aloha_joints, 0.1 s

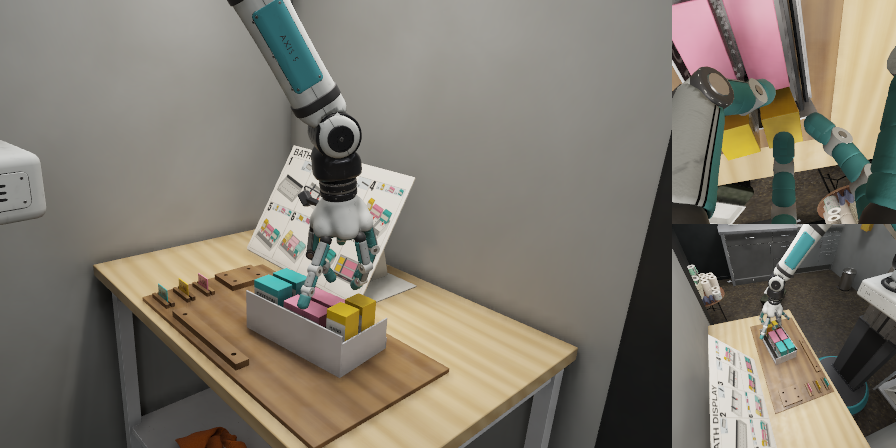R joints 26 45 102 8 24 31, 580 -234 146, 16 -1 -99, 44 -90 8, 34, tips 0 -24 146, 109 -36 132, 14 20 147, -15 21 147, -113 -37 129. Torso joints 885. Base. Camera -63 -767 518, 72 62 -32, 67 -74 4
[0.448, 0.788, 1.779, 0.139, 0.425, 0.542, 0.21, 0.000, -0.024, 0.146, 0.109, -0.036, 0.132, 0.014, 0.020, 0.147, -0.015, 0.021, 0.147, -0.113, -0.037, 0.129, 0.885, 0.000, 0.000, 0.000]

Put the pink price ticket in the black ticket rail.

[0.364, 0.749, 1.854, 0.098, 0.409, 0.520, 0.10, 0.000, -0.014, 0.146, 0.113, -0.037, 0.129, 0.010, 0.013, 0.147, -0.008, 0.012, 0.147, -0.113, -0.037, 0.129, 0.885, 0.000, 0.000, 0.000]
